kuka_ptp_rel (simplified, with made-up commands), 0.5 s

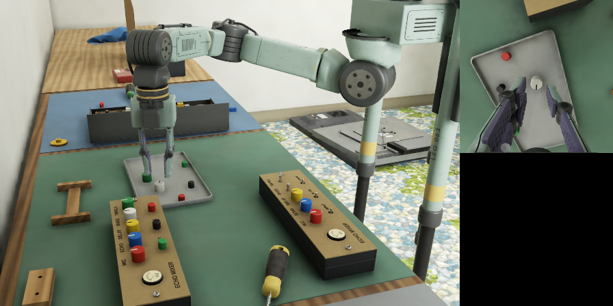R joints 48 99 -81 100 100 -97 -19, 728 30 63, 0 0 -100, 96 -29 0, 30. Torso joints 560. Base. Camera 854 943 487, -27 -88 -40, -95 30 -1

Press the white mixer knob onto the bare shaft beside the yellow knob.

PTP_REL {A1 0.06, A2 -2.28, A3 -2.15, A4 0.83, A5 -2.49, A6 1.70, A7 2.85}
